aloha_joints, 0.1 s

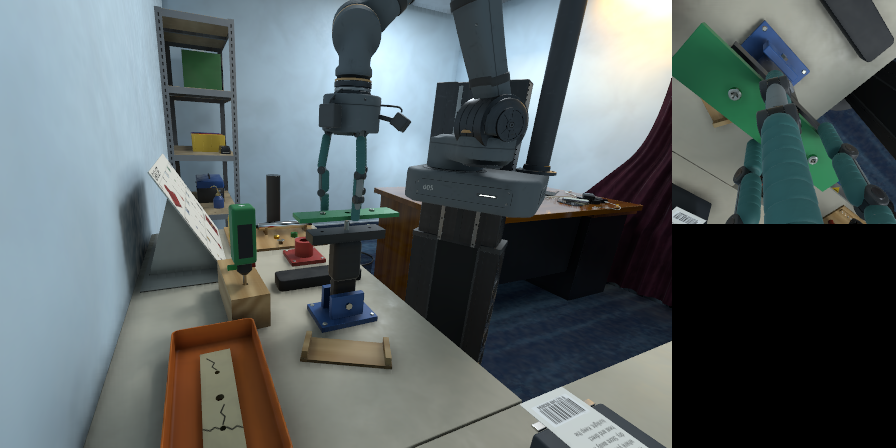R joints -36 75 13 122 -14 52 -22, 409 -89 1025, -1 0 -100, -51 -86 0, 64. Torso joints 812. Base. Camera 908 242 1169, -78 -55 -28, -59 81 5
[-0.629, 1.309, 0.226, 2.135, -0.247, 0.913, -0.381, 0.50, 0.812, 0.000, 0.000, 0.000]

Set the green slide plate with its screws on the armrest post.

[-0.626, 1.318, 0.245, 2.150, -0.224, 0.875, -0.400, 0.43, 0.812, 0.000, 0.000, 0.000]
